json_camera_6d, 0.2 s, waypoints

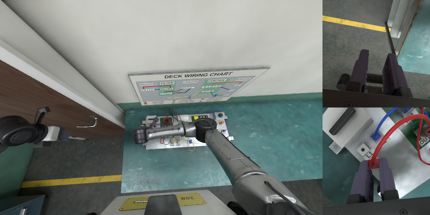R -76 155 728, 17 6 98, 87 46 -18, 13. L -458 134 499, 0 36 93, 100 -6 2, 24. Base. Head -4 69. Camera 851, 0 -36 -93
{"right": {"position": [-0.076, 0.155, 0.728], "rotation": [0.465, -0.885, -0.024, 0.869, 0.462, -0.179], "gripper": 0.013}, "left": {"position": [-0.458, 0.134, 0.499], "rotation": [-0.066, -0.931, 0.358, 0.998, -0.062, 0.024], "gripper": 0.024}, "base": [0.000, 0.000, 0.000], "head": [-0.063, 1.201]}

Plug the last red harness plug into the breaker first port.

{"right": {"position": [-0.085, 0.157, 0.763], "rotation": [0.049, -0.986, -0.156, 0.998, 0.052, -0.019], "gripper": 0.000}, "left": {"position": [-0.458, 0.134, 0.499], "rotation": [-0.059, -0.932, 0.358, 0.998, -0.055, 0.021], "gripper": 0.024}, "base": [0.000, 0.000, 0.000], "head": [-0.054, 1.196]}
